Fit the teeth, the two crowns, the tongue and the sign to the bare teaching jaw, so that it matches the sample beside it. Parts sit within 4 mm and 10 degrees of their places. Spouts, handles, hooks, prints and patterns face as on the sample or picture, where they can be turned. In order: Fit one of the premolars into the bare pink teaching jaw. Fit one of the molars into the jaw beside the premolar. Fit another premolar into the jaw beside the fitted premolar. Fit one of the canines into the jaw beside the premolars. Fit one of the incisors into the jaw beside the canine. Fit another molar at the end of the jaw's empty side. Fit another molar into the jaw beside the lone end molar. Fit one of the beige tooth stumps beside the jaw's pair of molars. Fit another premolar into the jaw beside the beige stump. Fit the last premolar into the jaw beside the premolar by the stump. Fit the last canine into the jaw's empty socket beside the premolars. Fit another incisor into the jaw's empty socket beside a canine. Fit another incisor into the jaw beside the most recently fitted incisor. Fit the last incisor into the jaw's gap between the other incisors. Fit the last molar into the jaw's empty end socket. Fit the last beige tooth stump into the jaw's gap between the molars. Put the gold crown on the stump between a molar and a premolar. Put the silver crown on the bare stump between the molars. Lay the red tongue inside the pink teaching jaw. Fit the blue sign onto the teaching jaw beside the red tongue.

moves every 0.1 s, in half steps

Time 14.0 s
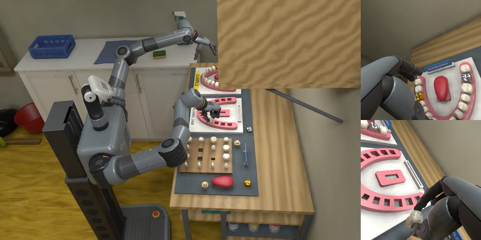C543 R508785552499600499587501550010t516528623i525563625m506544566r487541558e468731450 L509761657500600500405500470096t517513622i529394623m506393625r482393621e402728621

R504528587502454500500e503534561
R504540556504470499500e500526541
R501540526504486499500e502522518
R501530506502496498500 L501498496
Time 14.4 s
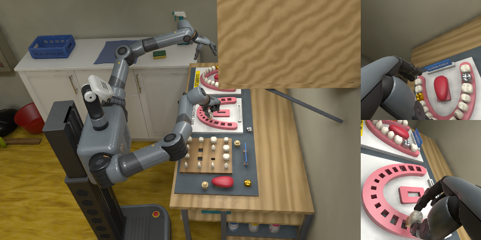C543 R509792566500600500572501570010t517527623i525563625m506544564r487542556e468736460 L509761657500600500405500470096t517513622i529394623m506393625r482393621e402728621

R502516498
hold
R498500500 L496500503
hold
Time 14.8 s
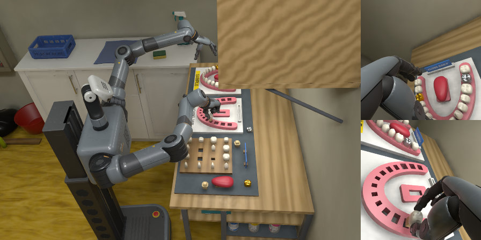C543 R509794566500600500572500570010t517527623i525563625m506544564r487542556e468737460 L509761657500600500405500470096t517513622i529394623m506393625r482393621e402728621

R500500500
R502504500502502500500
R504508499502504500500 L502500498
R502510498502504500500
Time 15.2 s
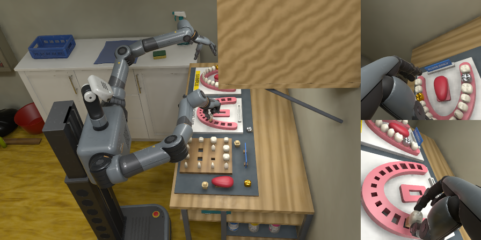C543 R509795566501600501573499569010t517527623i525563625m506544564r487542556e468738460 L509761657500600500405500470096t517513622i529394623m506393625r482393621e402728621

R500510498
R500510500500502498500
R500510500
hold
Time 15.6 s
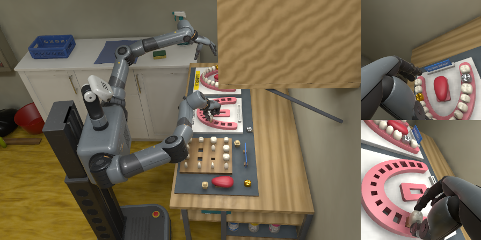C543 R509797566502600501574498567010t517527623i525563625m506544564r486542556e468739460 L509761657500600500405500470096t517513622i529394623m506393625r482393621e402728621

hold
hold
R500508500t504516496i499484494r500501501
R500512500t504520494i498480492
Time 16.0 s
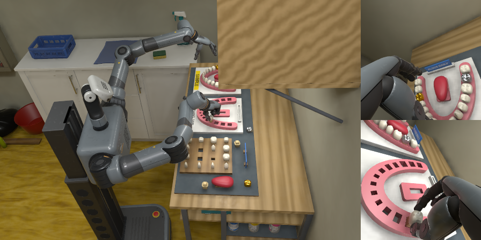C543 R509797566502600501574498567010t517527623i525563625m506544564r486542556e468739460 L509761657500600500405500470096t517513622i529394623m506393625r482393621e402728621

R500516500t504521494m500501500r500501500
R502518500i498480492
R502516500
R502516500
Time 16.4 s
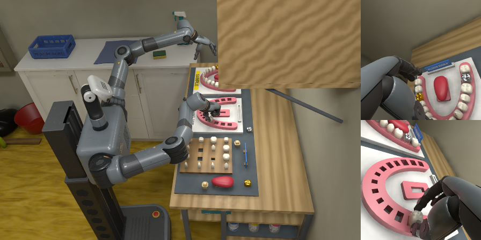C543 R509799566502600501574498567010t516528623i525562625m506545564r486543557e469740460 L509761657500600500405500470096t517513622i529394623m506393625r482393621e402728621

hold
hold
hold
R500514500t504519495i498481493
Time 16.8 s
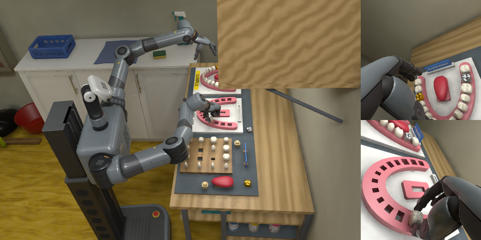C543 R509800566502600501574498567010t516528623i525562625m506545564r486543556e469741460 L509761657500600500405500470096t517513622i529394623m506393625r482393621e402728621

R500520500t504518495i498482493
R500522500i499483494
R502520500500502500500t505517495i499484494
R500518498t505517496
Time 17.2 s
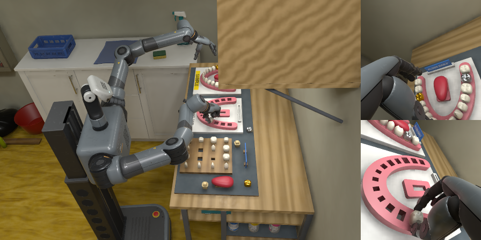C543 R509801566502600501574498567010t516528623i525562625m506545564r486543556e469742460 L509761657500600500405500470096t517513622i529394623m506393625r482393621e402728621

Rt505516496
R502508500498500502500
R500500500 L502502502
R500500500
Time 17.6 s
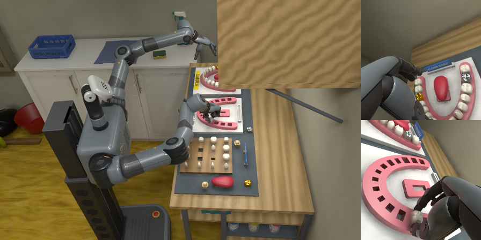C543 R509801566501600501574499567010t517527623i525562625m506545564r486543556e469742460 L509761657500600500405500470096t517513622i529394623m506393625r482393621e402728621

hold
Ri499485495
hold
Rt503512497i499488496
R500500500t501504499i500496499
Rt500499500i500501500
R500498500t500499500
R500496500t500498500i500502500
R500484500t500498500i500502500
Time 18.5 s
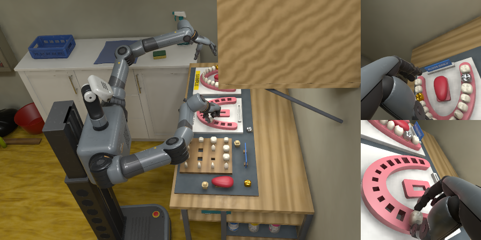C543 R509801566501600501574499567013t516526623i525564625m506545564r486543556e469741460 L509761657500600500405500470096t517513622i529394623m506393625r482393621e402728621

R497468496500498500500t501494500i501506500m500500502r500499502
R479454480500490500500t500489500i501511500m500499505r500499505e500468469
R456448458500480500500t500490500i501512500m500498507r500499505
R431460433500466500500m500499508r500499505
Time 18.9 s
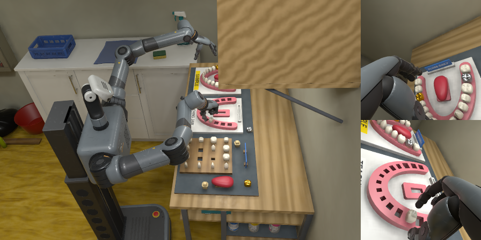C543 R505792562502600501569498572027t516516623i526575625m506544568r487542561e469736453 L509761657500600500405500470096t517513622i529394623m506393625r482393621e402728621

R410484415498456502500r500499505
R407498409496454503500m500500504r500499504 L501498496
R412506414496456503500m500500502r500499503e481492402
R427518434498464502500 L498500502
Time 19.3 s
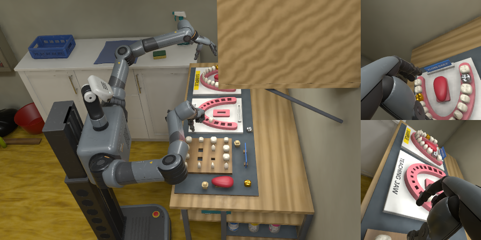C543 R486790543501600501542499591031t516514623i526579625m506544574r487541566e467734429 L510761656500600500405500470096t517513622i529394623m506393625r482393621e403728621

R447530454498474502500
R472532475498484502500
R490528490 L502502500
R498516498
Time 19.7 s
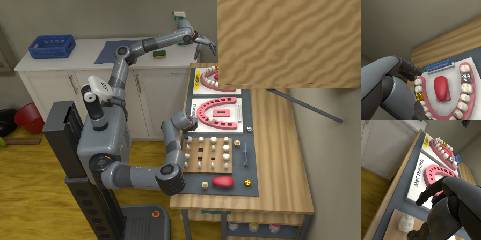C543 R478796536501600501530499595031t516514623i526579625m506544575r487540566e465737422 L509761657500600500405500470096t517513622i529394623m506393625r482393621e402728621

hold
hold
hold
R500516500t501503500i500497500
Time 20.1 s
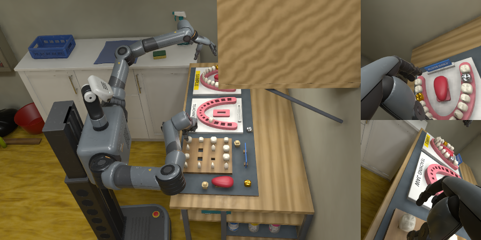C543 R478797536500600500530500595031t516514623i526579625m506544575r487540566e465737422 L509761657500600500405500470096t517513622i529394623m506393625r482393621e402728621

R500532500t501505500i500495500
R500536500t500505500
R500530500t500504500i500495500
R500520500t500504500i500495500
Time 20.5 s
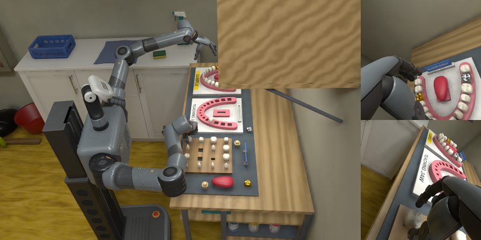C543 R478804536500600500530500595024t517518623i526573625m506544575r487540566e466741423 L509761657500600500405500470096t517513622i529394623m506393625r482393621e402728621

R500510500i499495500
Rt500504500i500495500
Rt500504500i500495500
Rt500504500i500494500
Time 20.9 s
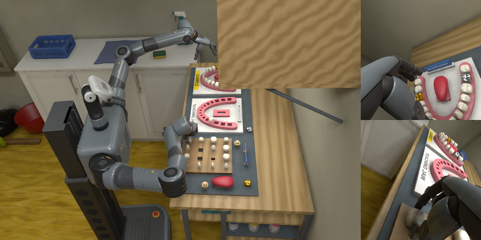C543 R478805536500600500530500595018t517522623i525568625m506544575r487540566e466742423 L509761657500600500405500470096t517513622i529394623m506393625r482393621e402728621

R500498498t500501500i500498500
R500486498t500504499i499495498m500500499
R500470500t500508498i499491497m500500497r500500497
R507442505500502500500t501510498i499490497e495464503
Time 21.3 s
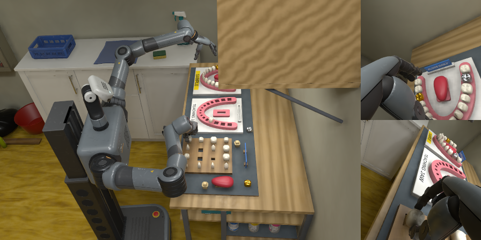C543 R478802536500600500530500595016t516523623i525566625m506544574r487540566e466740423 L509761657500600500405500470096t517513622i529394623m506393625r482393621e402728621

R519422512500504500500m500500497r500500497e494454511
R548424533500512500500t502511498i499490497m500500497r500500497e502460536
R577440555498518500500m500500497r500500497
R596466568500522500500m500500497
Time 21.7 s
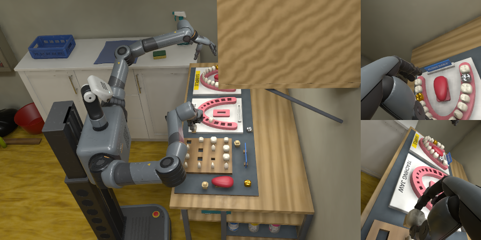C543 R489787543500600500538500593015t516523623i525566625m506544570r487540561e467732431 L509761657500600500405500470096t517513622i529394623m506393625r482393621e402728621

R603488572500524500500m500500497r500500497
R600502569500526498500
R590510561502524498500m500500497r500501497e503514591
R569526545502516498500e499516572
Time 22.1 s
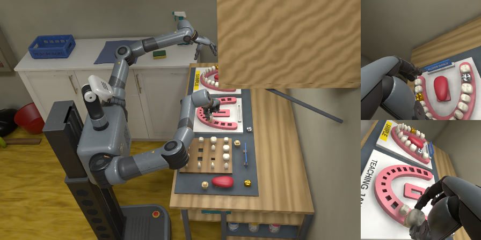C543 R510786558499600499554501584015t516523623i525566625m506544567r487541558e469735451 L509761657500600500405500470096t517513622i529394623m506393625r482393621e402728621

R545542529502510498500
R523540513502506498500m500501498r500501499
R509528502
R501514496
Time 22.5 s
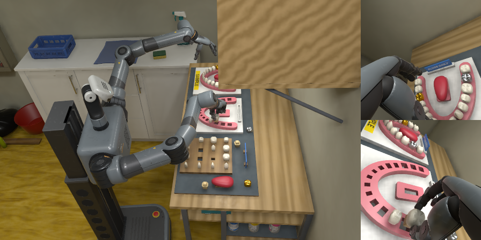C543 R516794563499600500558501582016t516523623i525566625m506545564r487542557e469739458 L510761657500600500405500470096t517513622i529394623m506393625r482393621e402728621

L500498498
R498500500 L498500500
hold
L500500500
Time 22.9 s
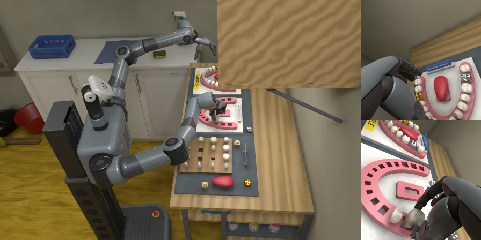C543 R516794562500600500558500582016t516523623i525566625m506545564r487542557e469739458 L509761657500600500405500470096t517513622i529394623m506393625r482393621e402728621

R502504502496502501500
R502506502492504502500
R500510502
R500510500498502500500
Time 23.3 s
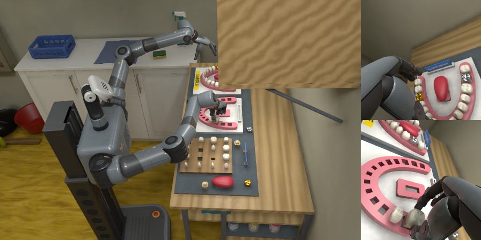C543 R516796563499600496559503580016t516523623i525566625m506545564r487542557e468739460 L509761657500600500405500470096t517513622i529394623m506393625r482393621e402728621

R500510498
R500510498
Rt503511498r500501500
hold
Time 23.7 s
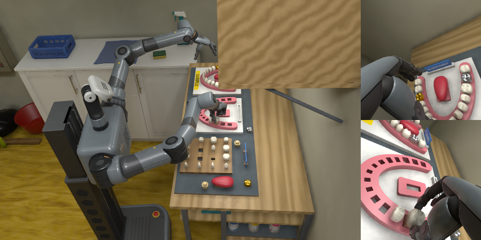C543 R516797563499600496560503580016t516523623i525565625m506545564r486542557e468740460 L509761657500600500405500470096t517513622i529394623m506393625r482393621e402728621

hold
R500512500t503513498i499488497
R500522500t503515497i499486496
R500528500
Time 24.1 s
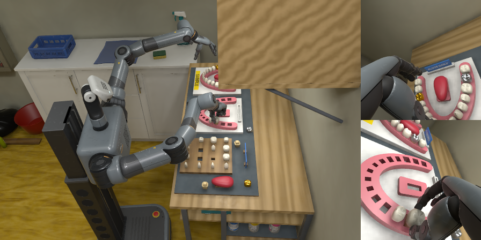C543 R516799563499600496560503580016t517523623i525565625m506545564r486543557e469741460 L509761657500600500405500470096t517513622i529394623m506393625r482393621e402728621

R502530500498502500500t503516497
R502530500
R500524500
R500518500
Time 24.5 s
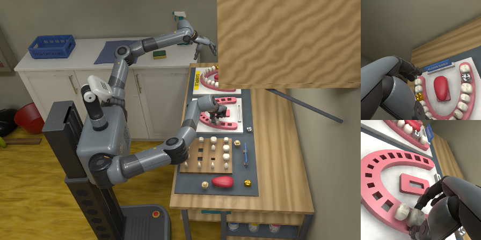C543 R516802563499600496560504580015t516523623i525565625m506545564r486543557e469743461 L509761657500600500405500470096t517513622i529394623m506393625r482393621e402728621

hold
R500510500
R500502500
R500500500
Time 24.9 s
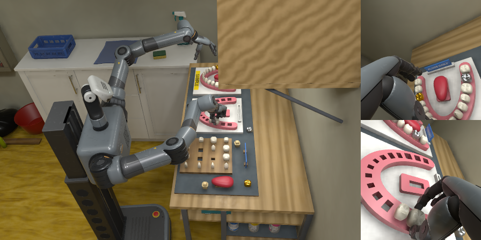C543 R516801563499600496560504580015t516523624i525565625m506545564r486543557e469742461 L509761657500600500405500470096t517513622i529394623m506393625r482393621e402728621

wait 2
Rt502508498i499493498
R500500500t500499500i500499500
Rt500499500i500501500
R500496500t500498500i500501500
R500484498t500498500i500502500
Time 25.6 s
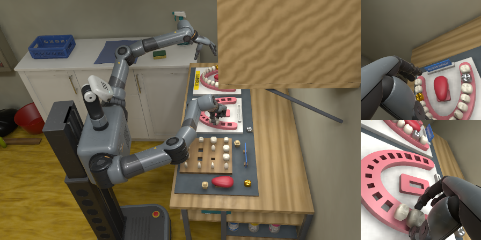C543 R516801563499600496560504580018t516521624i525567625m506545564r486543557e469742461 L509761657500600500405500470096t517513622i529394623m506393625r482393621e402728621

R499470496500502500500t500497500i500503500e497478496
R489456488502516500500t501495500i501508500m500499504r500499504
R478450474502532500500t501497500m500499507r500498506
R469460460502548500500m500498508r500497507
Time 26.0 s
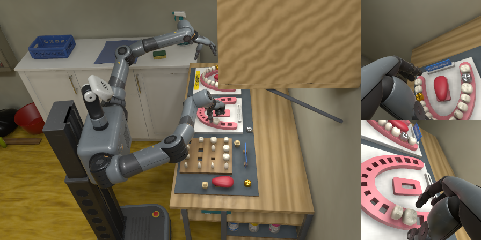C543 R514793560499600497570503572025t517517624i526574625m506544567r487542560e468735457 L509761657500600500405500470096t517513622i529394623m506393625r482393621e402728621

R463478451502560500500m500500506r500498506
R459492449502564500500m500500504e491460475
R459496449500566500500m500501503
R459498449500566498500r500500501
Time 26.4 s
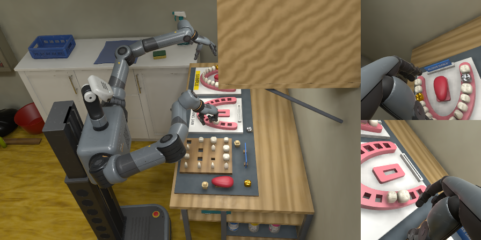C543 R504789547498600499597502526026t517517624i526575625m506544574r487540566e466727451 L509761657500600500405500470096t517513622i529394623m506393625r482393621e402728621

R459500449500564498500
R459506451500562498500
R462510455500558498500e492484512
R467518462498548500500
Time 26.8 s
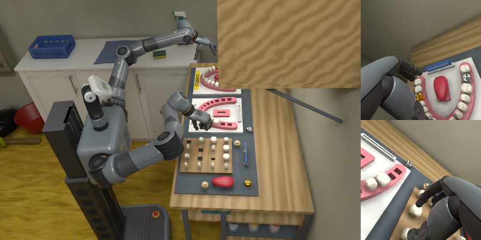C543 R496791537500600501598500481027t517517624i526575625m506544575r487540566e465723451 L509761657500600500405500470096t517513622i529394623m506393625r482393621e402728621

R475526470498538500500
R486530482498522500500
R494526493498508500500
R500514498
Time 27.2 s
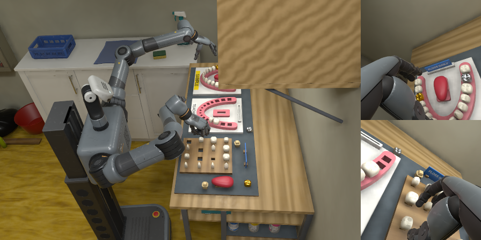C543 R493796534500600500595500468027t517517624i526575625m506544575r487540566e465725453 L509761657500600500405500470096t517513622i529394623m506393625r482393621e403728621

R500504500
hold
hold
R500516500500502500500t500503500i500497500
R500534500t500505500i500495500
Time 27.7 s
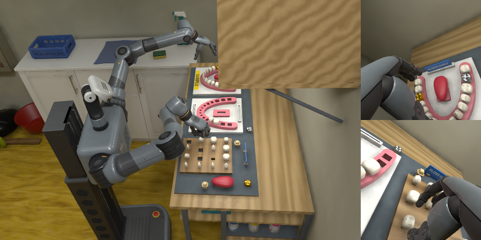C543 R493799534500600500594500467025t517518624i526574625m506544575r487540566e466726453 L509761657500600500405500470096t517513622i529394623m506393625r482393621e402728621

R502538500t500505500
R500534498t500505500i500495500
R500522498t500504500i500495500
R500510500t500504500i500495500
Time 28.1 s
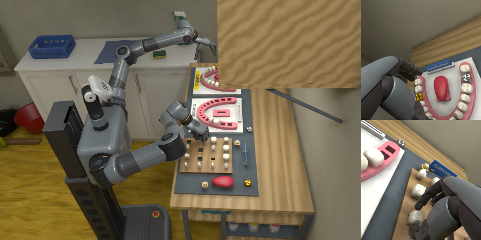C543 R494805534500600500594500467016t517524624i525568625m506544575r487540566e467729454 L509761657500600500405500470096t517513622i529394623m506393625r482393621e402728621

R500504500t500504500i500495500
Rt500504500i500495500
Rt500504500i500495500
R500496500t500501499i500498499
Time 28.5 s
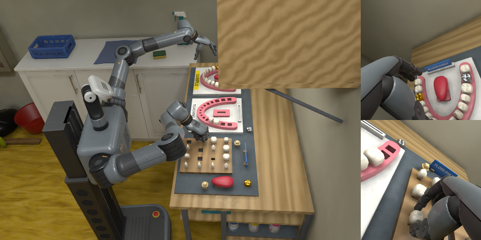C543 R494805534500600500594500467012t517526624i525564626m506544575r487540566e467730454 L509761657500600500405500470096t517513622i529394623m506393625r482393621e402728621

R500486500t500505499i499494498m500500499r500500499e496488501
R500472500t501509498i499491497m500500497r500500497e493478497
R499446504500496500500t501511498i499490497
R503426514500490500500t502511497i499490497m500500497r500500497
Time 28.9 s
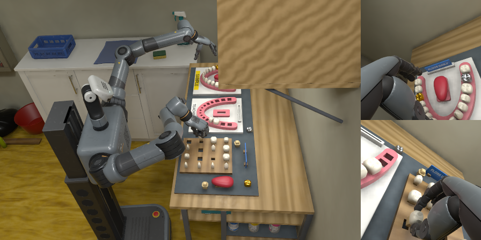C543 R494797535500600500595500469010t516527623i525563625m506544572r487540564e466726454 L509761657500600500405500470096t517513622i529394623m506393625r482393621e402728621

R510424539500472502500m500500497r500500497
R519434561500452502500m500500497
R522454573500442500500t502510498m500500497r500500497
R522476575500440500500e500506518
